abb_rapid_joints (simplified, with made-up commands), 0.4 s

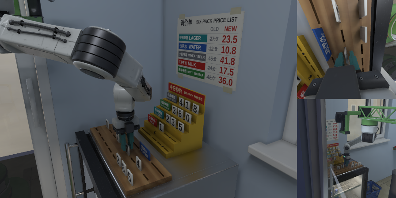R joints 52 85 -122 105 -105 61 -36, 706 -18 54, 0 0 -100, -100 -6 0, 21. Torso joints 578. Base. Camera 490 -752 492, 37 88 -30, 92 -40 -1
MoveAbsJ [52.5,84.9,-121.9,104.9,-104.6,61.1,-36.0], v10, fine, tool0;
g_MoveTo 20.6;
Set_torso [578.3];
Set_base [0.0,0.0,0.0];

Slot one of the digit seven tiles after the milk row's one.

MoveAbsJ [52.4,84.7,-122.0,104.8,-104.8,61.0,-35.9], v10, fine, tool0;
g_MoveTo 0.0;
Set_base [0.1,0.1,0.0];
